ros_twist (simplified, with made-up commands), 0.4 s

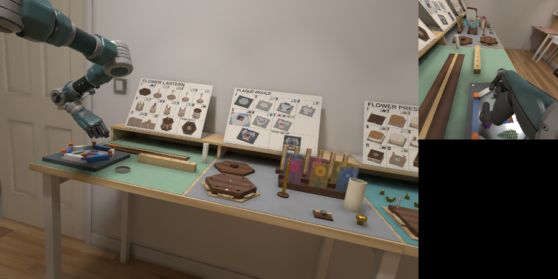R 502 -94 84, 43 -22 -88, -39 -92 4, 18, tips 17 23 107, 17 70 108, 6 43 74, -10 40 66, -21 39 59. Base. Camera -366 -767 334, 95 24 -20, 26 -96 10

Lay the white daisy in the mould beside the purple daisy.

twist: {linear: {x: 0.001, y: 0.001, z: 0.099}, angular: {x: 0.36, y: 0.67, z: 0.01}}
gripper: {position: 0.019}
thumb: {thumb_x: 0.000, thumb_y: 0.000, thumb_z: 0.000}
index: {index_x: 0.000, index_y: 0.000, index_z: 0.000}
middle: {middle_x: 0.000, middle_y: 0.000, middle_z: 0.000}
ring: {ring_x: 0.000, ring_y: 0.000, ring_z: 0.000}
little: {little_x: 0.000, little_y: 0.000, little_z: 0.000}
cmd_vel: {linear: {x: 0.000, y: 0.000}, angular: {z: 0.000}}
